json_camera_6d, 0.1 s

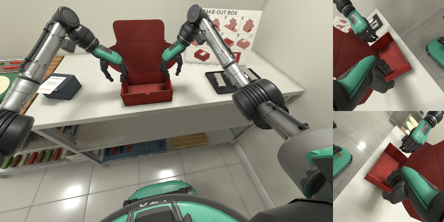R 28 -174 538, 11 58 81, -98 19 1, 26, tips 15 26 124, 21 67 125, 4 67 126, -12 68 121, -27 70 109. L -220 -141 504, -14 62 77, -96 9 -25, 25, tips 15 -27 124, 21 -68 125, 4 -67 125, -12 -68 122, -28 -70 109. Base. Head -11 46. Camera 430, 2 -61 -79
{"right": {"position": [0.028, -0.174, 0.538], "rotation": [0.147, 0.793, -0.592, -0.983, 0.186, 0.005], "gripper": 0.026, "thumb": [0.015, 0.026, 0.124], "index": [0.021, 0.067, 0.125], "middle": [0.004, 0.067, 0.126], "ring": [-0.012, 0.068, 0.121], "little": [-0.027, 0.070, 0.109]}, "left": {"position": [-0.220, -0.141, 0.504], "rotation": [0.228, 0.777, -0.587, -0.963, 0.092, -0.252], "gripper": 0.025, "thumb": [0.015, -0.027, 0.124], "index": [0.021, -0.068, 0.125], "middle": [0.004, -0.067, 0.125], "ring": [-0.012, -0.068, 0.122], "little": [-0.028, -0.070, 0.109]}, "base": [0.000, 0.000, 0.000], "head": [-0.185, 0.797]}

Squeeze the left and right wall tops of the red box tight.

{"right": {"position": [0.029, -0.173, 0.537], "rotation": [0.146, 0.793, -0.592, -0.983, 0.185, 0.005], "gripper": 0.026, "thumb": [0.015, 0.026, 0.124], "index": [0.021, 0.067, 0.125], "middle": [0.004, 0.067, 0.126], "ring": [-0.012, 0.068, 0.121], "little": [-0.027, 0.070, 0.109]}, "left": {"position": [-0.220, -0.140, 0.504], "rotation": [0.228, 0.777, -0.587, -0.963, 0.092, -0.252], "gripper": 0.026, "thumb": [0.015, -0.027, 0.124], "index": [0.021, -0.068, 0.125], "middle": [0.004, -0.067, 0.125], "ring": [-0.012, -0.068, 0.122], "little": [-0.028, -0.071, 0.109]}, "base": [0.000, 0.000, 0.000], "head": [-0.188, 0.797]}
